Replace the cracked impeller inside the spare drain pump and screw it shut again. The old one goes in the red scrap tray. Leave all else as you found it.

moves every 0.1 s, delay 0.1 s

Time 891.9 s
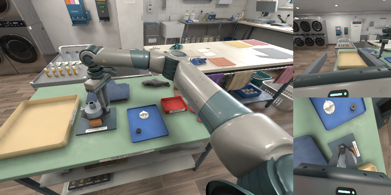C539 R448609368500600500476500403024e533550362 L351563254479507597597487522128e396627150 E475540

hold
hold
hold
R502498500500523500511
R502498500500546500500
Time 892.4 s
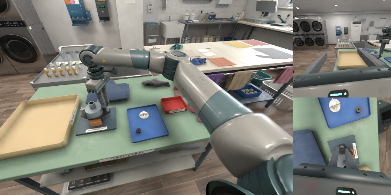C539 R448609368500600500476500403035e533549362 L351563254479507597597487522128e396627150 E475540

R501498500500564500500
R501499499500571500500
R501500499500573500500
R501499499500573500500
R501499499500573500500
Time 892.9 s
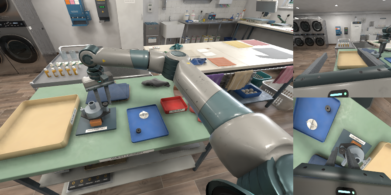C539 R448609368500600500407500464035e533549362 L351563254479507597597487522128e395627151 E475540

R501499500500573500500e499496499
R501499500500574500500 Le499500500
R502499500500574501500
R502498499500574501500
R502500499500573501500
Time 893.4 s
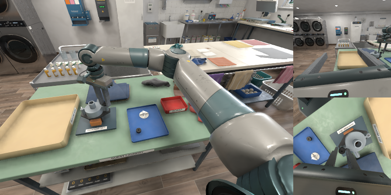C539 R448609369500600500422500562035e533547362 L351562254479507597597487522128e395627150 E475540

R502500499500573500500
R501499500500573500500
R501499499500574500500
R501498499500574500500
R501499499500574500500
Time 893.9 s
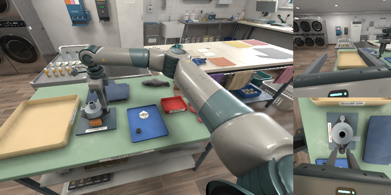C539 R448609368500600500514500599035e533547362 L351563254479507597597487522128e395627150 E475540

R501499500500573500500
R501499500500573500500
R501498500500573500500
R502498499501574500500
R502499499501574500500
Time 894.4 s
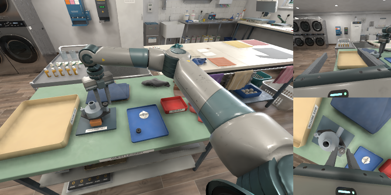C539 R448609369500600499592500538035e533547362 L351563254479507597597487522128e395627150 E475540

R502499499501573500500
R501499500500573500500
R501499500500573500500
R501499500500574500500
R501499499500574500500
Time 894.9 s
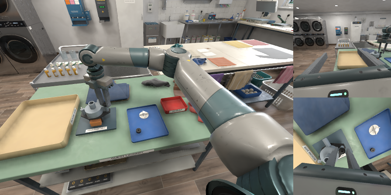C539 R448609369500600500580500440035e533546362 L351563254479507597597487522128e395627150 E475540

R502498499500566500465
R502498499500527500500
R502499500500483500500
R502499500500448500500
R502499500500433500500
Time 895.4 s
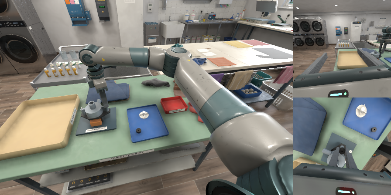C539 R448609368500600500562500421024e533546362 L351563254479507597597487522128e395627150 E475540

R502498500500428500500
R502498500500427500500
R502498500500427500500
R502498500500427500500
R502498500500427500500
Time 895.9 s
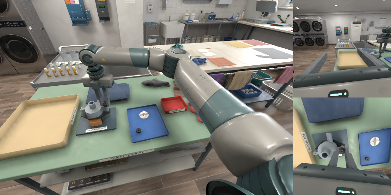C539 R448609368500600500599500512024e533547362 L351563254479507597597487522128e395627150 E475540

R502498500500426500500
R502498500500426500500
R502498500500426500500
R502498500500427500500
R502498500500427500500
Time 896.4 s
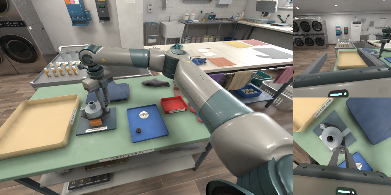C539 R448609368500600500540500592024e533548362 L351563254479507597597487522128e395627150 E475540

R502498500500427500500
R502498500500426500500
R501498500500426500500
R501498500500426500500
R501498500500427500500
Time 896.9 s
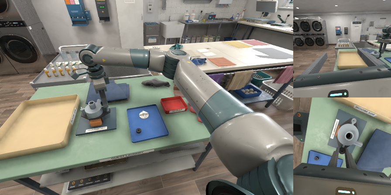C539 R448609368500600500441500581024e533548362 L351563254479507597597487522128e395627150 E475540

R502498500500427500500
R502498500500426500500
R502498500500426500500
R502498500500426500500
R502498500500427500500
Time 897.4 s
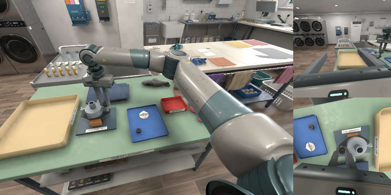C539 R448609368500600500400500490024e533549362 L351563254479507597597487522128e395627150 E475540

R502498500500427500500
R502498499500427500500
R502498499500426500500
R502498499500430500500
R502498500500449500500
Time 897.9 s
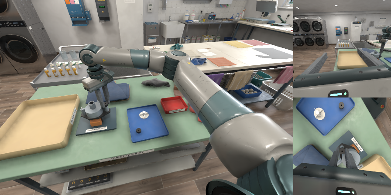C539 R448609368500600500457500410024e533549362 L351563254479507597597487522128e395627150 E475540

hold
R502498500500489500500
hold
hold
hold
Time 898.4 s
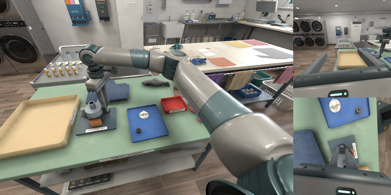C539 R448609368500600500481500402024e533549362 L351563254479507597597487522128e395627150 E475540

R502498500500523500511
R502498500500547500500
R501499499500565500500
R501500499500571500500
R500500499500573500500
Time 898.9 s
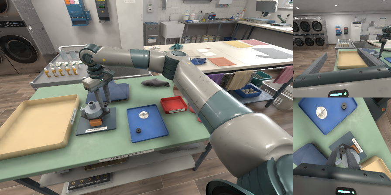C539 R448608369500600500429500430035e533549362 L351563254479507597597487522128e395627150 E475540

R501499499500573500500
R501499499500574500500
R502499499500574500500e500497500
R501499499500574500500 Le499500501
R502499499500573500500
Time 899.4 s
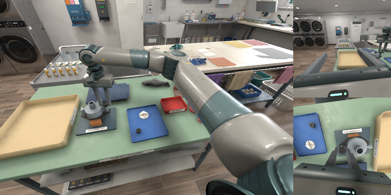C539 R448609369500600500403500526035e533550362 L351563254479507597597487522128e396628151 E475540

R502500499500573500500e500500500
R501499500500573500500 Le497500500
R501499500500574500500e499496500
R502501499500574500500 Le496502500
R501498499501574500500
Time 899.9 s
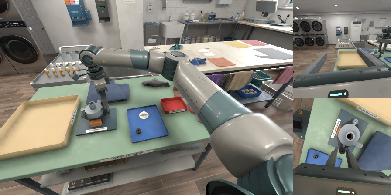C539 R448610369500600500473500596035e533550362 L351564254479507597597488522128e397628151 E475540

R502500499501573500500e500500500
R501498500501573500500 Le496500500
R501499500500573500500e499495499
R502500499500574500500 Le495502500
R501498500500574500500e499495499
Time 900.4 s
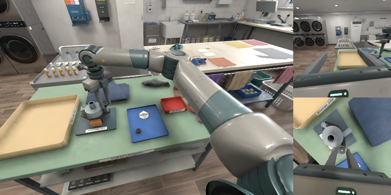C539 R448608369501600500569500572035e533547362 L351562254479507597597487522128e395627150 E475540

R501498499500574500500 Le502498501
R502500499500574500500e498502500
R501498500500574500500
R502500499501573500500
R501499500501573500500
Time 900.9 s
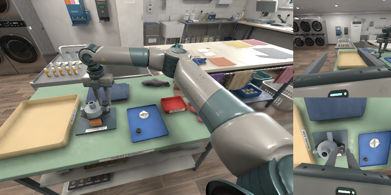C539 R448608368500600499597500476035e533546362 L351562254479507597597487522128e395627150 E475540

R501499499501573500500
R501499499500574500500
R502499499500566500465
R502499500500528500500
R501499500500483500500
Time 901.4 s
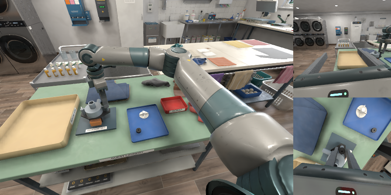C539 R448608368500600500541500409035e533546362 L351562254479507597597487522128e395627150 E475540

R501499500500448500500
R501499499500433500500
R501499499500428501500
R501499499500427501500
R501499499500427501500
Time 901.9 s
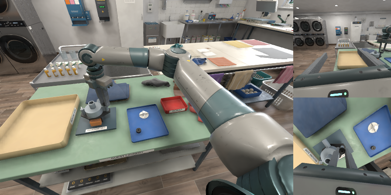C539 R448608368500600500596500470025e533547362 L351562254479507597597487522128e395627150 E475540

R502499499500427500500
R502499499500427500500
R502499499500426500500
R502499499500426500500
R502499499500426500500
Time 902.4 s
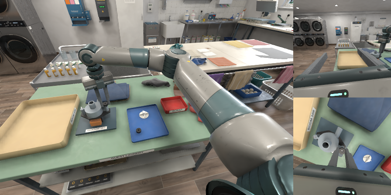C539 R448608368500600500574500567025e533547362 L351562254479507597597487522128e395627150 E475540

R502499499500427500500
R502499499500427500500
R502499500500427500500
R502499500500426500500
R502499500500426500500
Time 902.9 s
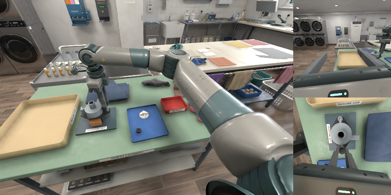C539 R448608368500600500480500598024e533548362 L351562254479507597597487522128e395627150 E475540

R502499500500426500500
R502499500500426500500
R502499500500427500500
R502499500500427500500
R502499500500427500500
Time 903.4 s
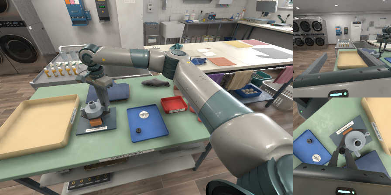C539 R448608368500600500405500532024e533549362 L351562254479507597597487522128e395627151 E475540

R502499500500426500500
R502499500500426500500
R502499500500426500500
R501499500500427500500
R501499500500427500500
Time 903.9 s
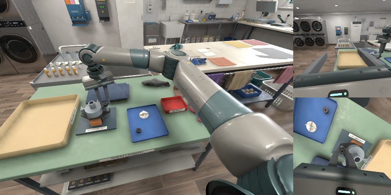C539 R448608368500600500424500434024e533549362 L351562254479507597597487522128e395627151 E475540

R501499500500430500500
R501499500500449500500
hold
R501499500500489500500
hold
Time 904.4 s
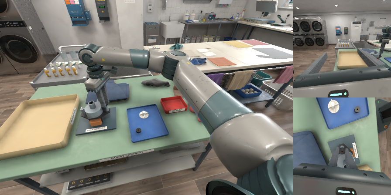C539 R448608369500600500479500402024e533549362 L351562254479507597597487522128e395627151 E475540

hold
hold
R501499500500524501511
R501499500500547501500
R501499499500565500500e500497500
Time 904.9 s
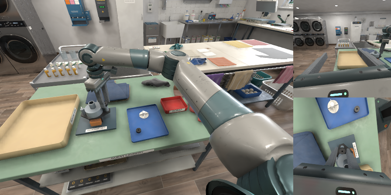C539 R448608369500600500461500408035e533549362 L351562254479507597597487522128e395627150 E475540

R502499499500571500500 Le501499501
R502498499500572500500e499497500
R502500499500573500500 Le496502500
R501498499500573500500e498497499
R501500499500574500500 Le495502500
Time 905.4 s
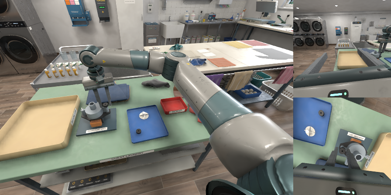C539 R448609369500600500401500485035e533549362 L351563254479507597597487522128e396628151 E475540

R501498499500574500500
R501498500500574500500
R502500499500573501500
R502500500500573501500
R501499499500573500500
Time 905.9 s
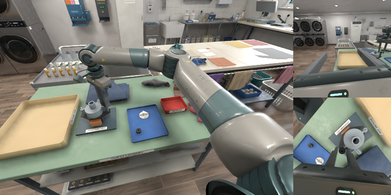C539 R448608368500600500437500577035e533547362 L351563254479507597597487522128e395627151 E475540

R501499499500574500500
R501499499500574500500
R502499500500574500500
R502499500500573500500
R502499500500573500500
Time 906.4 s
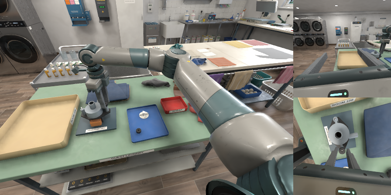C539 R448608369500600500535500594035e533547362 L351563254479507597597487522128e395627151 E475540

R501499499500573500500
R501499499501574500500
R501499499501574500500
R501499499500573500500
R501499500500573500500
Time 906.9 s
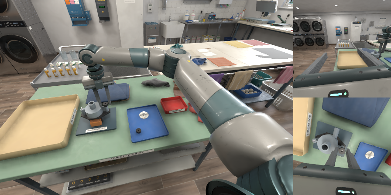C539 R448608368500600500598500518035e533547362 L351563254479507597597487522128e395627151 E475540

R502499500500573500500
R502499500500574500500
R501499499500574500500
R501499499500574500500
R501499499500566500465
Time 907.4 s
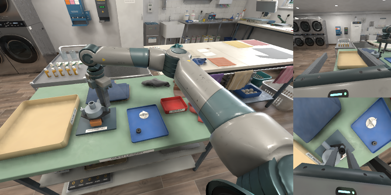C539 R448609368500600500565500424035e533547362 L351563254479507597597487522128e395627151 E475540

R502499500500527500500
R502499500500483500500
R502499500500448500500
R502499500500433500500
R502498500500428500500
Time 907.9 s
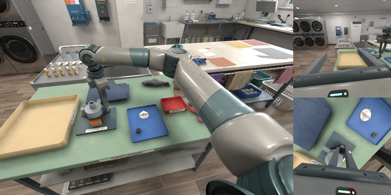C539 R448609368500600500576500435024e533547362 L351563254479507597597487522128e396627151 E475540

R502498500500427500500
R502498500500427500500
R502498500500427500500
R502498500500426500500
R502498500500426500500
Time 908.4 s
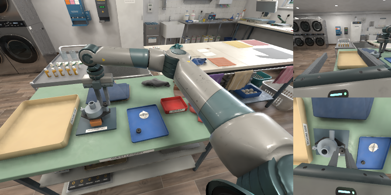C539 R448608368500600500595500531024e533548362 L351563254479507597597487522128e395627151 E475540

R502498500500426500500
R502498500500427500500
R502498500500427500500
R502498500500426500500
R502498500500426500500
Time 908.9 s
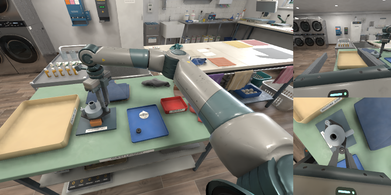C539 R448608368500600500521500598024e533548362 L351563254479507597597487522128e396627151 E475540

R502498500500426500500
R502498500500427500500
R502498500500427500500
R502498500500427500500
R502498500500426500500
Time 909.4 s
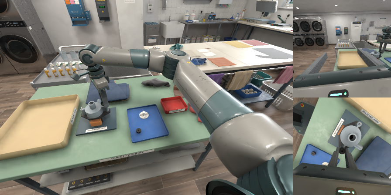C539 R448608368500600500426500568024e533549362 L351563254479507597597487522128e396627151 E475540

R502498500500426500500
R502498500500426500500
R502498500500427500500
R502498500500427500500
R502498500500427500500
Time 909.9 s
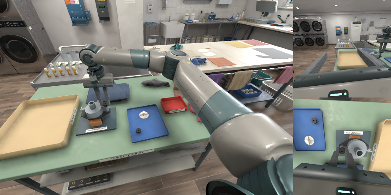C539 R448608368499600500404500471024e533549362 L351563254479507597597487522128e396627151 E475540

R502498500500426500500
R502498500500426500500
R502498500501430500500
R502498500501450500500
R502498500501472500500
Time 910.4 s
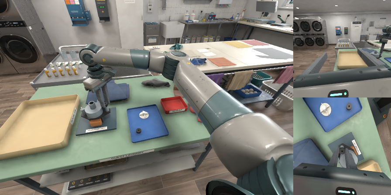C539 R448608368500600500471500404024e533549362 L351563254479507597597487522128e396627151 E475540

hold
hold
hold
R502498500500500500500
hold
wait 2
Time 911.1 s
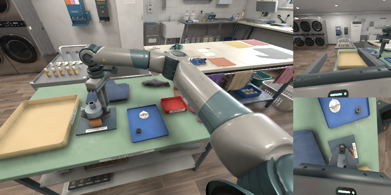C539 R448608368500600500480500402024e533549362 L351563254479507597597487522128e396627151 E475540

R502498500500523500511
R502498500500546500500
R501498499500565500500
R501499499500571500500
R500499499500572500500
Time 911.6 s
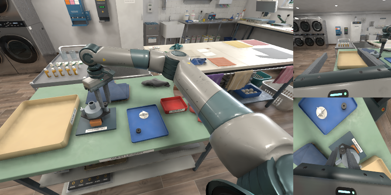C539 R448608369500600500429500430035e533549362 L351563254479507597597487522128e395627151 E475540

R501499499500572500500
R501499499500573500500e498496499
R502499499500573500500 Le499500500
R501499500500573500500e498497499
R501498499500573500500 Le504497501
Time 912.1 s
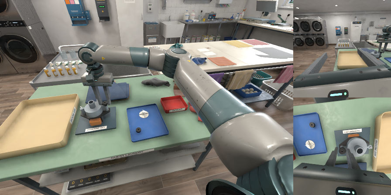C539 R448607369500600500403500525035e533546362 L351561254479507597597488522128e394627150 E475540

R502500499500573500500e498504500
R502499499500572500500
R502500499500572500500
R501500500500573500500
R501499500500573500500
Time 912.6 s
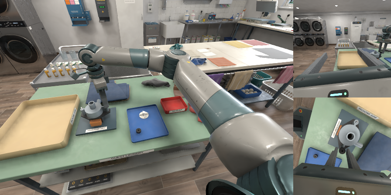C539 R448608368500600500471500596035e533548362 L351563254479507597597487522128e395627151 E475540

R501499500500573500500
R502499499501573500500
R502499499501573500500
R502499499501572500500
R501499500500572500500
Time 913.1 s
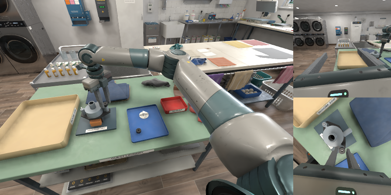C539 R448608368501600500567500574035e533548362 L351563254479507597597487522128e395627151 E475540

R501499500500573500500
R501499500500573500500
R501499499500573500500e499497500
R501499499500573500500 Le499500501
R502499499500573500500e500497500
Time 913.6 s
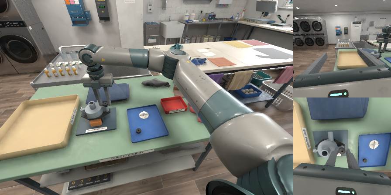C539 R448609368500600499598500481035e533548362 L351563254479507597597488522128e396628151 E475540

R502500499501573500500
R501498500501572500500
R501499499500565500465
R501499499500527500500
R502499499500483500500
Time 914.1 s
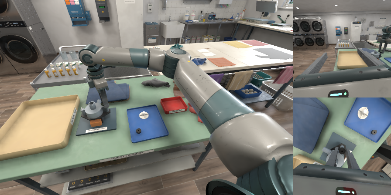C539 R448609368500600500546500411024e533547362 L351563254479507597597487522128e396628151 E475540

R502499500500449500500
R502499500500434500500
R502499500500429500500
R502499500500428500500
R502499500500427500500
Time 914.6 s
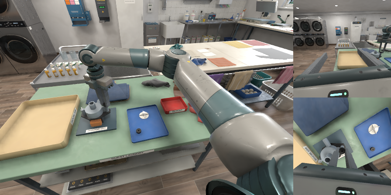C539 R448609368500600500597500475024e533548362 L351563254479507597597487522128e396628151 E475540

R502499500500427500500
R502499500500427500500
R502499500500427500500
R502499500500427500500
R502499500500427500500
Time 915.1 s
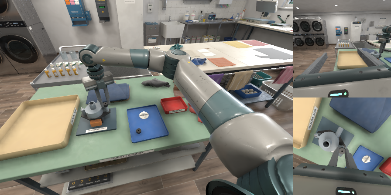C539 R448609369500600500571500570024e533548362 L351563254479507597597487522128e396628151 E475540

R502499500500428500500
R502499500500428500500
R502499500500428500500
R502499500500427500500
R502499500500427500500
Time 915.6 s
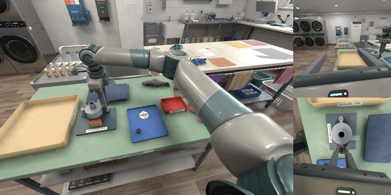C539 R448609369500600500477500597024e533549362 L351563254479507597597487522128e396628151 E475540

R502499500500427500500
R502499500500427500500
R502499500500427500500
R502499500500427500500
R502498500500427500500
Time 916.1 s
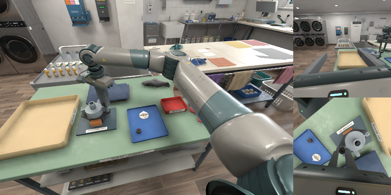C539 R448608369500600500405500531024e533549362 L351563254479507597597487522128e396628151 E475540

R502498500500427500500
R502497500500428500500
R502496500500428500500
R502495500501427500500
R502494500501427500500
